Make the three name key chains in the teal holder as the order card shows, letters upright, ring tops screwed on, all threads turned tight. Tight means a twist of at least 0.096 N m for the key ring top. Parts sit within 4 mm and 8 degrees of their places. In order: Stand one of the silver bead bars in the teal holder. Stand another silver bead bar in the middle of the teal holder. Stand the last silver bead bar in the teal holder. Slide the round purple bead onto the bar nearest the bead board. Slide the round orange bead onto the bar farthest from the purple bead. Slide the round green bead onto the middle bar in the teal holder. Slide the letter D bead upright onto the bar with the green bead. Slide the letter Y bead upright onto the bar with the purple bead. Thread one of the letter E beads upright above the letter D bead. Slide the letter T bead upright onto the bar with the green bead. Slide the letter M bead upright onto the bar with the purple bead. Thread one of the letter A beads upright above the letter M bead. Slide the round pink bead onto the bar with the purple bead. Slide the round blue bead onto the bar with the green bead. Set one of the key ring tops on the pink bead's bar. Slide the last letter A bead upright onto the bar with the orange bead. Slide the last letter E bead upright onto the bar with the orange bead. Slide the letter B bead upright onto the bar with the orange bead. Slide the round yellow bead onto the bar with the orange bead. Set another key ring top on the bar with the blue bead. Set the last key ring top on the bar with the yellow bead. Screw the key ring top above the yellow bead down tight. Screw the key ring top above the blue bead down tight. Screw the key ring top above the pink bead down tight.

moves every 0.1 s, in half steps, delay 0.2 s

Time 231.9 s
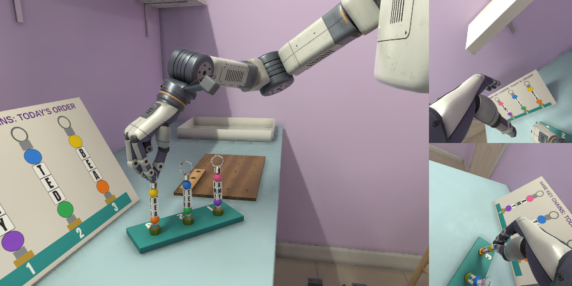C515 R468557402501600500411501454000t515542623i524549625m509550625r490542556l478541551e538516481 L445469412500600500598500479096t515512623i521394624m504394625r487393622l472396602e485452331

R502498499503566501500t501507498i499498499m498497498r500500503l501498504
Rt500496501i500504500m499503500r500499504l500499503
R500500500502496499500t500484501i501513501m500513501r500498507l501498505
R500500500500482500500t500481501i501517501m500520501r500500504
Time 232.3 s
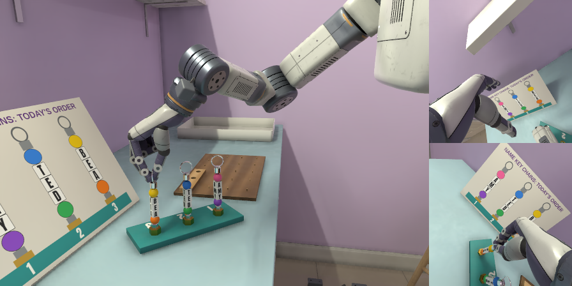C515 R468557402499600500400499509000t515542624i523550625m508551625r490542558l478541553e537525470 L445469412500600500598500479096t515512623i521394624m504394625r487393622l472396602e485452331

R500500500500464500500i500516500m499518500r500501503l500500503
R500500500500440500500i500510500m498509500r500500502l500500502
R499500503502418499500r500500502e503458556
R501500502500404500500i500502500m500499500l501500501
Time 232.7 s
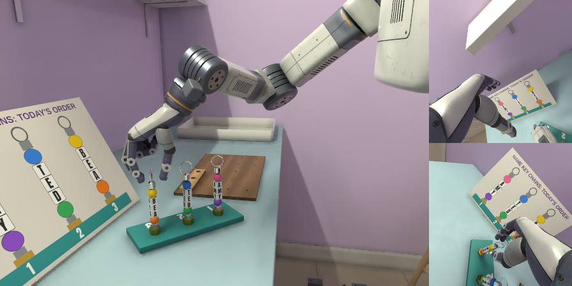C515 R468557402500600500401500489030t515524625i524567626m507571625r490542563l478540557e538524472 L445469412500600500598500479096t515512623i521394624m504394625r487393622l472396602e485452331

R501500502497402499500r500499501l501500501
R498498501497406499500r500499501e478446523
R496498501498410501500l500499501
R498498501500408500500r500499501
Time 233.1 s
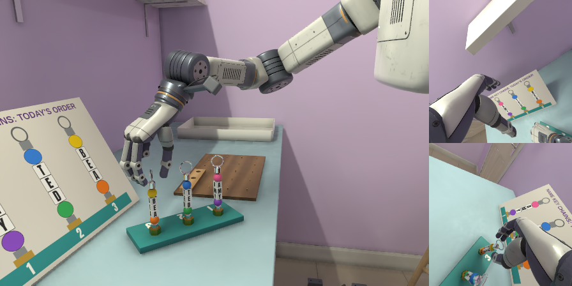C515 R468558402500600501430501429033t515522625i524571626m507571626r490541565l479540559e537514482 L445469412500600500598500479096t515512623i521394624m504394625r487393622l472396602e485452331

R499500498500406500500
R497498499499402498500
R500500500499394498500t500504500i500497500m500497500
R499500498500388500500t500506500i500494500m500494500
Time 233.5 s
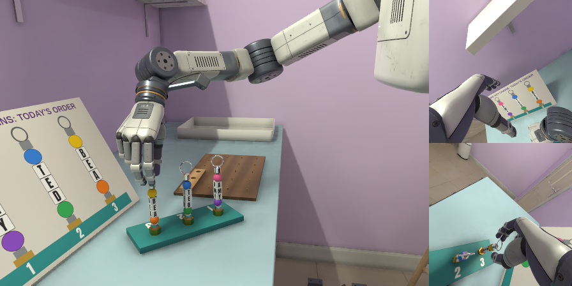C515 R468557403499600501491501400033t515522625i524571626m507571626r490540566l478539559e530508479 L445469412500600500598500479096t515512623i521394624m504394625r487393622l472396602e485452331

R499500498500388500500t500506500
R501500497502390499500t500506500i500494500m500494500
R502500499502396499500t500502499i500499499m500499499e452460398
R500498500502410499500t500508498i499496499m499496499r500500499l501501499
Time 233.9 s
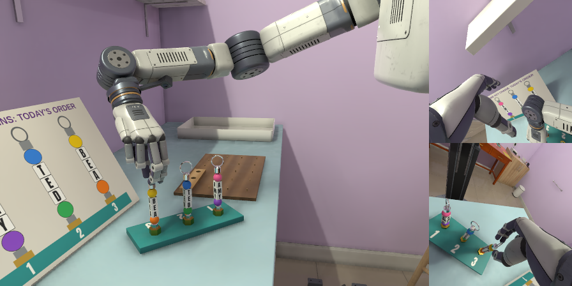C515 R467557402499600499566500425022t515528625i524565626m507565626r490540566l478539560e518503462 L445469412500600500598500479096t515512623i521394624m504394625r487393622l472396602e485452331

R501498502504428499500t500502500i500499500m500499500r500501500l501500500e477464432
R501500502504448499500t500507498i500496499m500496499r500500499l500500499
R499500503503466501500t500502501i500497501m500496501r500500501l500500501
R500500500502482499500i500497501
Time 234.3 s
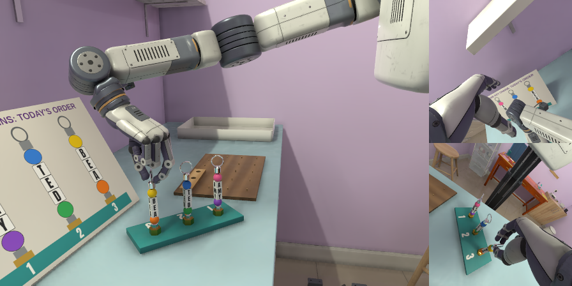C515 R468557402500600500597500477013t515534624i524562625m506562625r490540566l479539559e511496444 L445469412500600500598500479096t515512623i521394624m504394625r487393622l472396602e485452331

Rt500500501i500497500m500496500
R500500500t500504501i500494500m500494500
R501500502501504502500t500505500i500494500m500494500
R500500500501528502500t500505500i500495500m500495500e499492528
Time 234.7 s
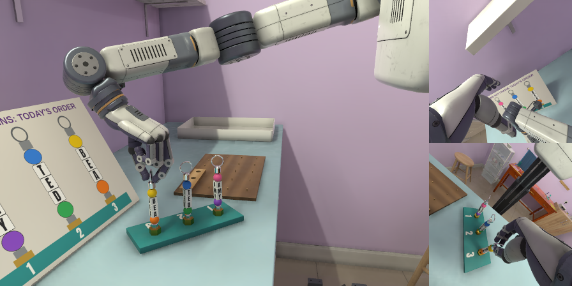C515 R468557402500600500599500488007t515536624i524558626m506558626r490540566l479539560e510494439 L445469412500600500598500479096t515512623i521394624m504394625r487393622l472396602e485452331

R500500500500560500500t500506498i499497499m500497499
R499500503498588501500t501513495i499494497m499494496r500500497l500500498e516510586
R501502502498606501500t502520492i498492496m499490494l501500497
R501500502498612501500t503519492i498491496m499489494r500500497
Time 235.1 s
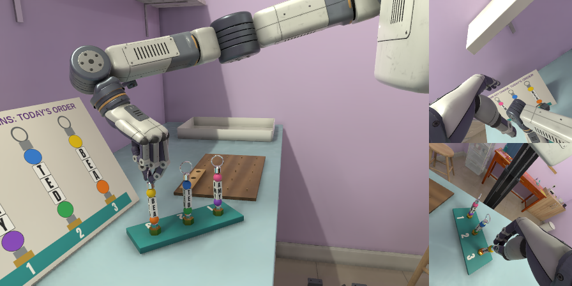C515 R468557402500600501592501460000t515541624i523552625m507553626r490540566l479539560e511494445 L445469412500600500598500479096t515512623i521394624m504394625r487393622l472396602e485452331

R501498502498612501500r500500497l501501497
R499498503498612501500r500500497
R498498501498610501500r500500497l500500498
R500498500498604501500r500500497l500500498e549496576
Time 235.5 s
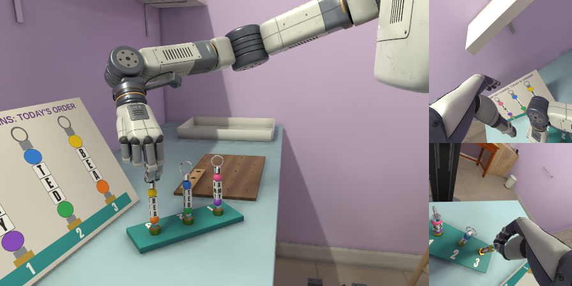C515 R468558402500600501543501410000t515544623i523551624m507552625r490540563l479539557e519499468 L445469412500600500598500479096t515512623i521394624m504394625r487393622l472396602e485452331

R502498499497594503500l500500498e539498556
R502498499499588503500r500501497l500501498e543528536
R502498499498586501500e544564510
R500498500498590501500e546588486
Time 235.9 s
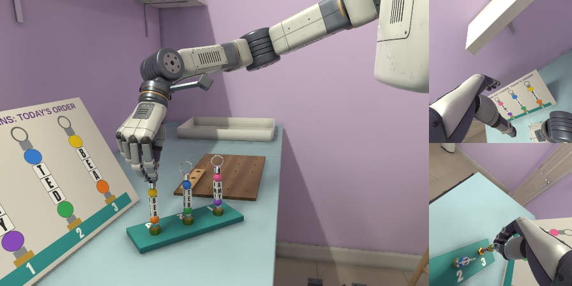C515 R468558402500600501462501407000t515544623i524551624m507552625r490540559l479540553e529500483 L445469412500600500598500479096t515512623i521394624m504394625r487393622l472396602e485452331

R498498501501594502500r500501499l500501498e537590467
R500498500501602502500
R500498500501604502500
R498498501501598502500r499501499
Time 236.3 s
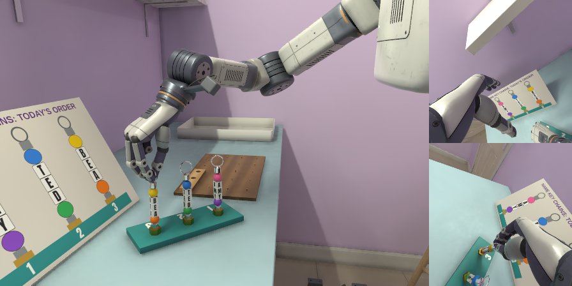C515 R468558402500600500413500451000t515544623i524551624m507552625r490541557l478541551e538516481 L445469412500600500598500479096t515512623i521394624m504394625r487393622l472396602e485452331

R499498498501574502500t502509496i499495498m499494497r500501500
Rt500501500i500499500m500499500r500499500
R500500500502500499500t500498500i500502500m500502500r500499500
R501500502502484499500t500497500i500504500m500504500
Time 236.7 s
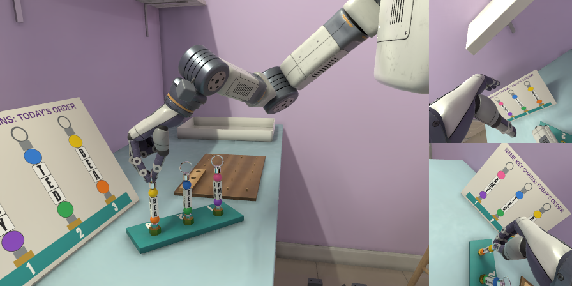C515 R467557402499600499400499509000t515543623i524551625m507552625r490542556l478542551e538526470 L445469412500600500598500479096t515512623i521394624m504394625r487393622l472396602e485452331

R501500502502468499500t500491500i501510501m500510500r500500502l500499501
R500500500500444500500t500483501i500516501m500517500l501498505
R500500500499422498500t500484500i500514500r500499506l500499504e505460554
R500500500499408498500t500490500i499509500r500499504l500499503
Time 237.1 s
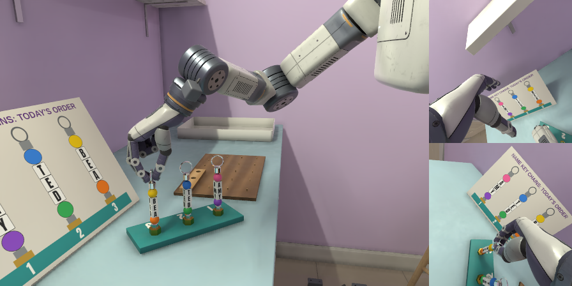C515 R468557402500600501400500491007t515537624i524558625m507559625r490541557l478541551e538525471 L445469412500600500598500479096t515512623i521394624m504394625r487393622l472396602e485452331

R499498503498402501500t500495500l500499504
R499500503498406501500i500502500r500500502l501499504e480446528
R498498501498410501500r500500502
R497498499499410498500r500500502
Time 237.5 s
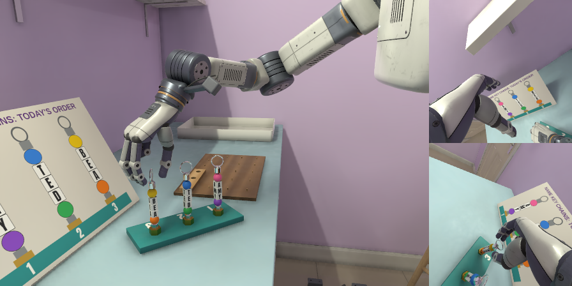C515 R468558402500600501428500431032t515523624i524570625m507571625r490540562l478539557e538516481 L445469412500600500598500479096t515512623i521394624m504394625r487393622l472396602e485452331

R499500498499408498500r500500502l500500501
R500500500499402498500r500500502
R500500500500394500500
R499498498500388500500t500510500i500490500m500495500
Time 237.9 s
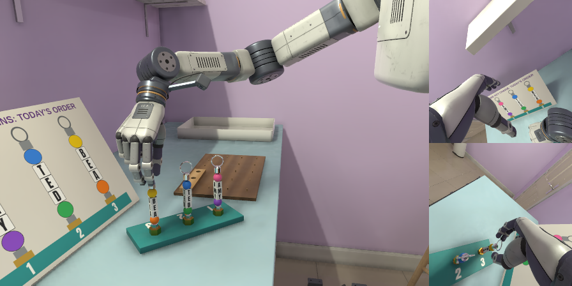C515 R468558403500600501487501401033t515522624i524571625m507571625r490540565l479539559e531508480 L445469412500600500598500479096t515512623i521394624m504394625r487393622l472396602e485452331

R499500498499388498500
R499500498502390499500t500504500i500495500m500495500
R502500499502394499500t500503500i500498500m500495500
R502500499502406499500t500499500m500498500
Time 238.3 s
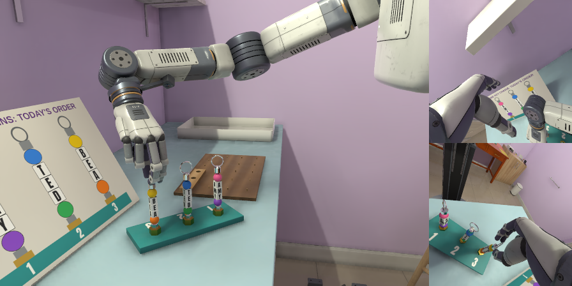C515 R467557402499600500563500423019t515531624i524562625m507566625r490540566l479539559e519504463 L445469412500600500598500479096t515512623i521394624m504394625r487393622l472396602e485452331

R500500500502424499500t501505498i499497499m499499499e474462429
R501500502504444501500t500504500i500495500m500496500e480460452
R499500503503464501500e488468472
R501500502502480499500i500496501
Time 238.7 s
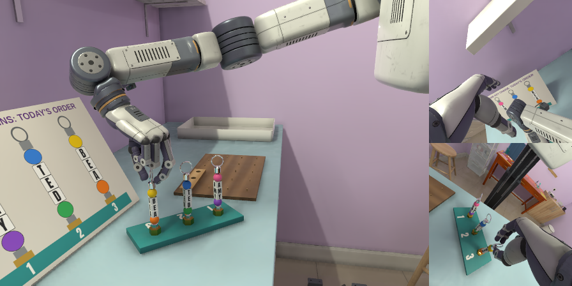C515 R468557402500600499597500475014t515533623i524561625m506563625r490540566l479539559e511497444 L445469412500600500598500479096t515512623i521394624m504394625r487393622l472396602e485452331

R499500503502492499500t500503500i500495500m500495500
R500500500t500504500i500494500m500495500
Rt500504500i500494499m500495500
Rt500504500m500495500
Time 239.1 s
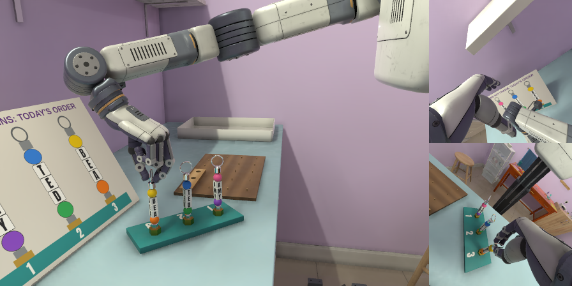C515 R468557402500600500599500488007t515535624i524556626m507559625r490540566l479539559e510493440 L445469412500600500598500479096t515512623i521394624m504394625r487393622l472396602e485452331

R500500500500520500500t500504500m500495500
R500500500500554500500t500504500
R499502503498584501500t501507497i499497499m499497498l500500499e514512580
R499502503498600501500t502515494i498493498m499493496r500500497l501500498
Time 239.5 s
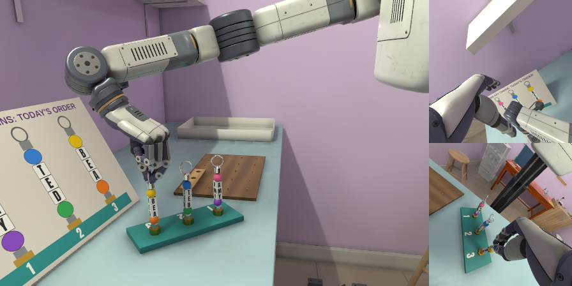C515 R468557402500600501597500477000t515540625i524550625m507552626r490540566l479539559e510493441 L445469412500600500598500479096t515512623i521394624m504394625r487393622l472396602e485452331

R499500503498610501500t503520491i497490496m498490494l501500497
R501498502498614501500m499491495r500500497
R501498502498614501500t503518492m499491495r500500497l501501497e557516609
R500498500498610501500r500500497
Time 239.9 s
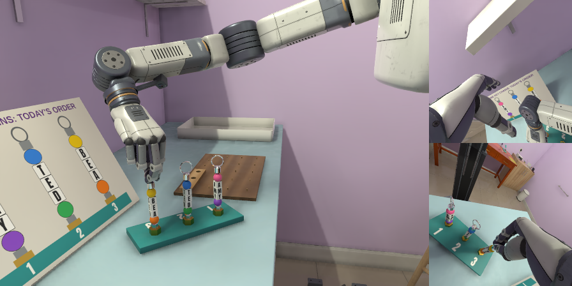C515 R467558402500600501557501418000t514543623i524549625m505551625r490540563l479539557e515497461 L445469412500600500598500479096t515512623i521394624m504394625r487393622l472396602e485452331

R500498500499604503500i497490496r500500497l500500498
R501498502499592503500r500500497l500500498
R501498502498584501500l500500498
R502498499500580500500e528516524
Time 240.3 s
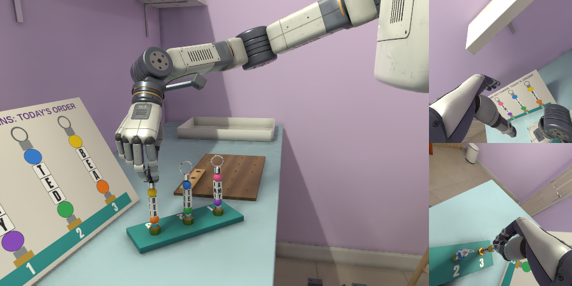C515 R468558402500600501482501402000t514543623i524549625m506551625r491540560l479539554e526499480 L445469412500600500598500479096t515512623i521394624m504394625r487393622l472396602e485452331

R501498497501580502500r499501498l500501499e534556505
R500500500501584502500e537586485
R500500500501594502500e529590464
R500500500501606502500i496490495r500502499l500501499
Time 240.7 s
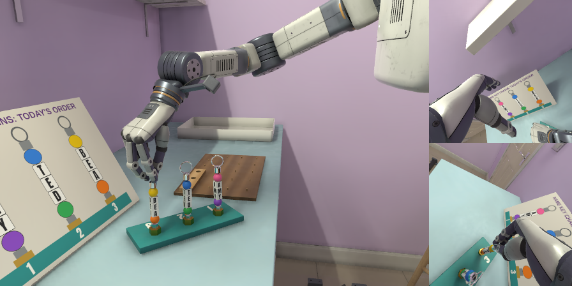C515 R468558402500600500429500429000t514543623i525549625m506551625r490541557l479540552e533504486 L445469412500600500598500479096t515512623i521394624m504394625r487393622l472396602e485452331

R498498501501604502500
R498498501502592499500t502514494i497492496m500493496
R500498500502552499500t501505498i499497499m500497499r500499500
R502500499503514501500t500499500i501501500m500501500l500499501
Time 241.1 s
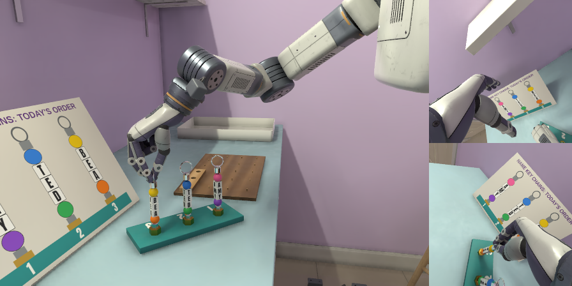C515 R467557402500600499400500495000t514543623i524549625m506551625r490542556l478541551e537519476 L445469412500600500598500479096t515512623i521394624m504394625r487393622l472396602e485452331

R502500499503490501500t500497500i500503500m500503500
R502500499502478499500t500496500i501506501m500505500
R500500500501456497500t501483501i501515501m500516500r500499502l501499503
R500500500499432498500t501482501i501518500m500516500r500499506
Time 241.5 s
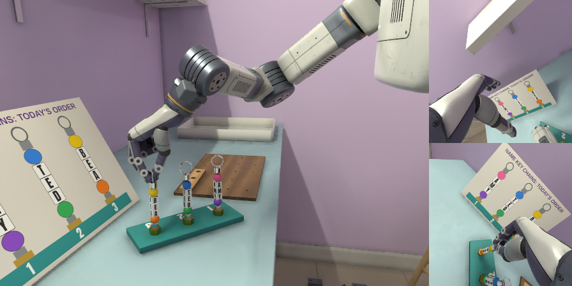C515 R468557402499600500400499504000t514541623i524551625m506554625r490541557l478540552e536522472 L445469412500600500598500479096t515512623i521394624m504394625r487393622l472396602e485452331

R499500503500414500500t501487500i500514499m500512500r500499505e505454556
R501500502500404500500t500495500i498508499l500500502
R501500502500404500500i498503500r500500502e485440535
R498498501498410501500r500500502l500500502
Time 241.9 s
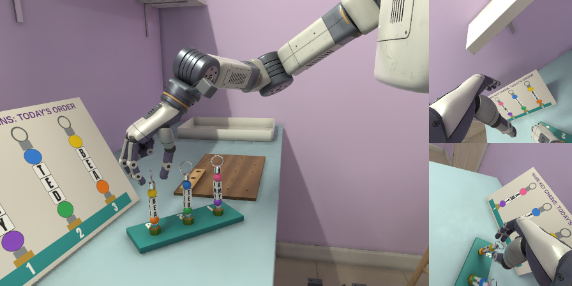C515 R468558402500600501412501453031t515524624i525569625m506570625r490540562l479539555e537516480 L445469412500600500598500479096t515512623i521394624m504394625r487393622l472396602e485452331

R496498501498412501500r500500502
R498500501497412499500r500500502l500500502
R499500498499410498500r500500502
R499498498499402498500l500500502
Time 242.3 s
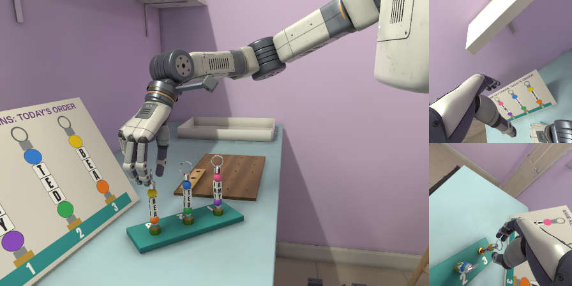C515 R468558403499600501460501408033t515523624i523571625m506571625r490540564l478539557e533506484 L445469412500600500598500479096t515512623i521394624m504394625r487393622l472396602e485452331

R499500498500394500500t500503500i500497500m500497500l501500502
R499500498500390500500t500505500i500490500m500491500
R499500498502388499500i500496500m500496500
R500500500502390499500t500504500i500495500m500495500
